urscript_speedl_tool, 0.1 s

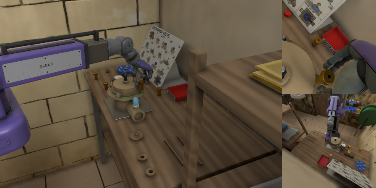R -22 548 1095, -8 99 -7, 81 10 58, 33, tips 15 23 122, 24 71 123, 6 72 123, -9 31 77, -18 31 69. Base. Camera 694, -2 49 87, 100 4 0

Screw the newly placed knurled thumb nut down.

speedl(in_tool([-0.004, 0.009, -0.008, -0.05, -0.16, -2.13]), a=5)
rq_move(164)
set_thumb([0.000, 0.000, 0.000])
set_index([0.000, 0.000, 0.000])
set_middle([0.000, 0.000, 0.000])
set_ring([0.000, 0.000, 0.000])
set_little([0.000, 0.000, 0.000])
set_base([0.000, 0.000, 0.00])
